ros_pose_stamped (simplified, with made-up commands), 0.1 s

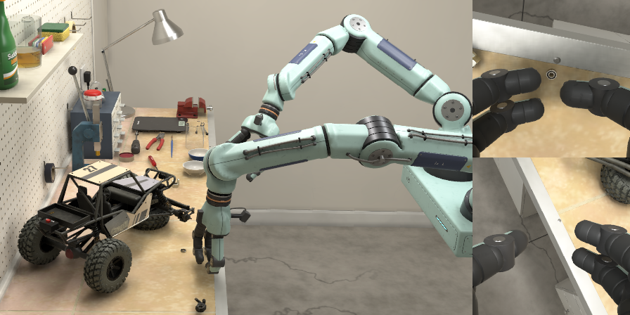R 734 -51 137, 43 45 -79, 86 -48 19, 45, tips 0 -35 177, 15 32 178, -15 33 178. L 834 300 21, 12 -1 -99, -25 97 -4, 15, tips 0 20 159, 15 -18 160, -15 -18 160. Camera 874 1725 860, -7 -93 -36, -100 5 4
right_pose: {position: {x: 0.7336, y: -0.0513, z: 0.1372}, orientation: {x: -0.800, y: -0.504, z: -0.317, w: 0.079}}
right_gripper: {position: 0.0447}
right_thumb: {thumb_x: 0.0000, thumb_y: -0.0346, thumb_z: 0.1770}
right_index: {index_x: 0.0152, index_y: 0.0322, index_z: 0.1778}
right_middle: {middle_x: -0.0152, middle_y: 0.0331, middle_z: 0.1783}
left_pose: {position: {x: 0.8336, y: 0.2995, z: 0.0215}, orientation: {x: -0.127, y: 0.990, z: -0.011, w: 0.059}}
left_gripper: {position: 0.0149}
left_thumb: {thumb_x: 0.0000, thumb_y: 0.0195, thumb_z: 0.1586}
left_index: {index_x: 0.0152, index_y: -0.0180, index_z: 0.1599}
left_middle: {middle_x: -0.0152, middle_y: -0.0177, middle_z: 0.1597}

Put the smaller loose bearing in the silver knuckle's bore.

right_pose: {position: {x: 0.7337, y: -0.0514, z: 0.1372}, orientation: {x: -0.800, y: -0.504, z: -0.317, w: 0.079}}
right_gripper: {position: 0.0454}
right_thumb: {thumb_x: 0.0000, thumb_y: -0.0345, thumb_z: 0.1771}
right_index: {index_x: 0.0152, index_y: 0.0326, index_z: 0.1778}
right_middle: {middle_x: -0.0152, middle_y: 0.0330, middle_z: 0.1784}
left_pose: {position: {x: 0.8337, y: 0.2995, z: 0.0163}, orientation: {x: -0.127, y: 0.990, z: -0.011, w: 0.059}}
left_gripper: {position: 0.0151}
left_thumb: {thumb_x: 0.0000, thumb_y: 0.0196, thumb_z: 0.1588}
left_index: {index_x: 0.0152, index_y: -0.0185, index_z: 0.1601}
left_middle: {middle_x: -0.0152, middle_y: -0.0186, middle_z: 0.1599}
